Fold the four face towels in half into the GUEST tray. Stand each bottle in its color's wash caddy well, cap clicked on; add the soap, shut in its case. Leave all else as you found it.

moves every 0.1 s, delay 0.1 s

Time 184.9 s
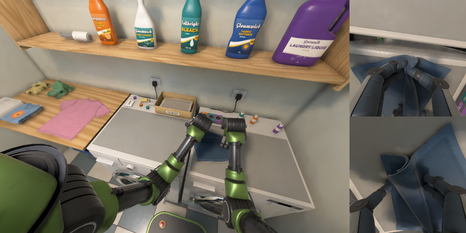C547 R576673358500600500459500409064t500459646i512540647m488541647e560653264 L535670361500600500524500597000t500506641i512491644m488491644e478652287

R499499496t500511498i500490499m500490499
R499499496t500509499i500491499m500491499
R499499496t500511498
R498499496t500511498i500490499m500490499
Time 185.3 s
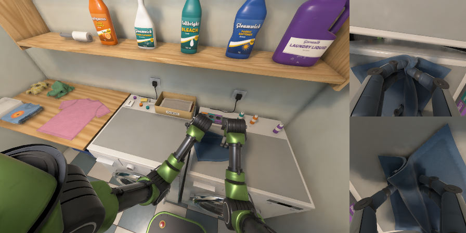C547 R576672357500600500459500409041t500472644i512530646m488530646e559654263 L535670361500600500524500597000t500506641i512491644m488491644e478652287

R498499495t500507499
Rt500502500i500498500m500497500
R499498496t500496502i500502501m500501501
R499498496t500493502i500504501m500504501
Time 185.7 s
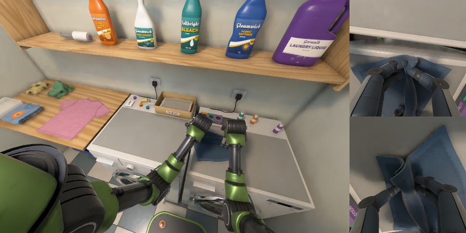C547 R576672356500600500460500409027t500479643i512523645m488523645e559654262 L535670361500600500524500597000t500506641i512491644m488491644e478652287

R499497495t500496502i500502501m500502501
R498497495t500503500i500498500m500498500
R498497496t500510498i500492499m500492499
R498497497t500519493i500485496m500485496
